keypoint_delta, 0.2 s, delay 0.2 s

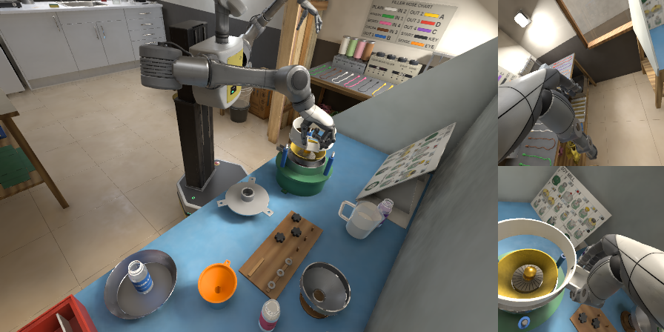R 245 431 646, 1 100 8, 97 1 -23, 36, tips 14 24 134, 25 76 135, 7 76 135, -11 46 60. L 378 267 1631, 0 100 0, -95 0 30, 104, tips 9 10 133, 25 -112 135, 7 -113 135, -11 -113 131. Base. Camera 1464, 4 65 76, 100 -7 0

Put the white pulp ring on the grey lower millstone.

R500516499515499497486499504t499532490i498484496m499486495r500500500 L500500500500500500500500500 B500500500
